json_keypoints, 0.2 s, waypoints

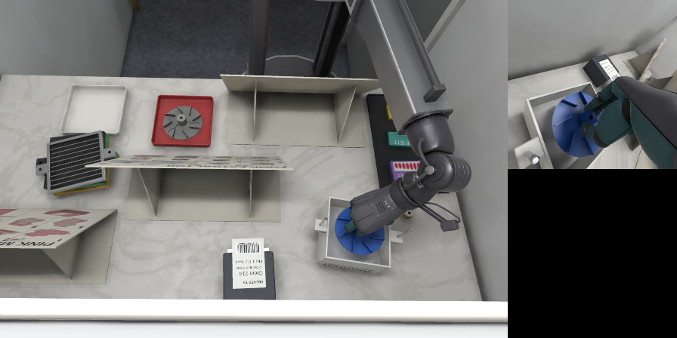R 854 8 142, -4 6 -100, 36 -93 -7, 17, tips 14 30 121, 24 62 123, 6 62 123, -8 29 64, -17 30 56. Base. Camera 1032 -267 902, -40 4 -92, 3 100 3
{"arm": {"points": [859.2, 0.3, 261.8, 847.6, 25.0, 143.5, 860.9, -9.2, 140.8], "thumb": [14.3, 30.3, 121.3], "index": [23.8, 62.1, 122.8], "middle": [5.5, 61.9, 122.9], "ring": [-8.0, 29.1, 64.0], "little": [-17.2, 30.5, 56.3]}, "base": [0.0, 0.0, 0.000]}

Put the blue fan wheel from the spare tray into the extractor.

{"arm": {"points": [857.8, 0.1, 251.7, 850.3, 17.9, 132.7, 858.2, -2.6, 131.2], "thumb": [16.8, 51.0, 113.4], "index": [21.8, 50.8, 119.9], "middle": [5.9, 51.1, 118.5], "ring": [-8.4, 29.0, 63.1], "little": [-16.7, 31.1, 58.0]}}
